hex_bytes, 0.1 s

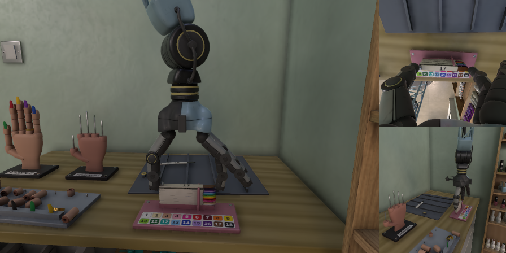R -7 207 474, 2 100 0, 100 -2 -7, 122, tips 0 -71 179, 30 126 155, 0 74 179, -30 126 156. Base. Camera 284, 0 18 98, 100 0 0

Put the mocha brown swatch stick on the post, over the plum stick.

7F580780D8008008004C2800800800800800800800800800800800800800800800
